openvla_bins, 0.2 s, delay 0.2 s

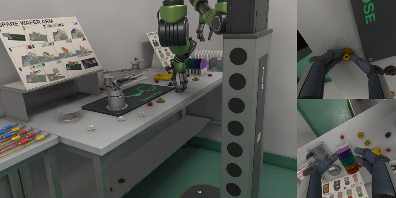R 340 -361 1653, 6 95 30, -83 22 -52, 39, tips 0 -29 145, 12 28 146, -12 28 147. L 158 -58 1441, 5 95 30, -50 -23 83, 19, tips 0 18 146, 12 -18 147, -12 -19 147. Base. Camera 403, -6 -95 -30

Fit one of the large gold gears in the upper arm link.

128 128 128 128 128 128 80 128 128 128 128 128 128 128 128 128 108 104 119 127 121 125 10 128 128 128 128 128 128 128 128 128 128 128 128
